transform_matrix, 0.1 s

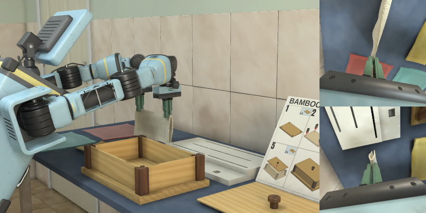R 680 -100 140, 0 -1 -100, -100 -4 0, 5. L 671 101 140, 0 0 -100, -100 -5 0, 5. Base. Camera -416 -1653 503, 55 81 -17, 82 -57 -2
right matrix: 0.038 -0.999 -0.001 0.680 -0.999 -0.038 -0.008 -0.100 0.008 0.001 -1.000 0.140; gripper: 0.005
left matrix: 0.048 -0.999 0.002 0.671 -0.999 -0.048 -0.001 0.101 0.001 -0.002 -1.000 0.140; gripper: 0.005
base: 0.000 0.000 0.000

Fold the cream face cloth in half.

right matrix: 0.038 -0.999 -0.001 0.680 -0.999 -0.038 -0.009 -0.100 0.009 0.001 -1.000 0.140; gripper: 0.000
left gripper: 0.000
